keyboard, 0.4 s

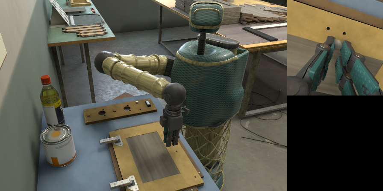R 111 699 769, -1 100 1, 30 1 -95, 13. Base. Camera 778, 0 53 85, 100 0 0

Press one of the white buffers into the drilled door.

> d39 f2 s84 x13
